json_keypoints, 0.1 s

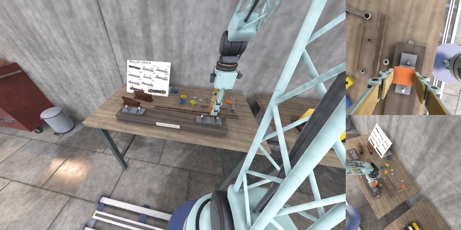R 491 -237 168, 2 -3 -100, -88 47 -3, 57. Base. Head -20 42. Camera 59 182 597, 70 -25 -66, -34 -94 0
{"arm": {"points": [488.5, -233.4, 287.4, 524.4, -255.1, 168.7, 457.0, -218.8, 166.4]}, "base": [0.0, 0.0, 0.000], "head": [-0.344, 0.727]}

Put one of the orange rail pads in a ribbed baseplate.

{"arm": {"points": [488.5, -223.0, 259.1, 517.9, -240.3, 139.3, 460.3, -206.4, 139.0]}, "base": [-0.1, -0.1, 0.000]}
